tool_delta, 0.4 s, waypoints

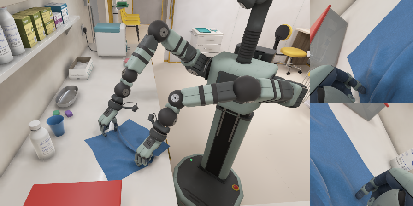R -181 596 627, -1 100 -1, -68 -1 -73, 28, tips 14 7 104, 13 59 105, 5 37 61, -8 34 54. L -17 597 477, 0 100 2, 73 -1 69, 21, tips 13 -17 104, 13 -63 105, 5 -37 61, -9 -34 54. Camera 610, 2 56 83, 100 -4 0

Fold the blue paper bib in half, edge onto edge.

R499504486500500500504t498501500i499511501m500500501r500500502 L501496485500500500509t500508500i500493500m500501502r500500502
